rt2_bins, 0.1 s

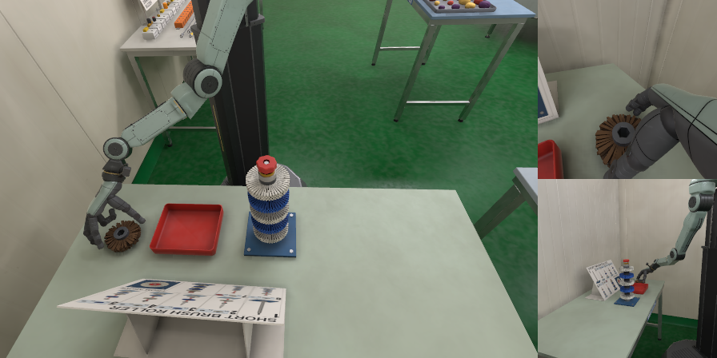R 213 -654 40, 50 2 -87, 4 -100 -1, 115, tips 19 -12 148, 31 122 150, 8 124 150, -13 48 80. Base. Camera 867 -500 783, -55 36 -75, 58 81 -4

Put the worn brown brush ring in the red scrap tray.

0 129 128 125 128 128 128 27 128 130 128 128 128 128 128 127 128 128 128 128 128 128 128
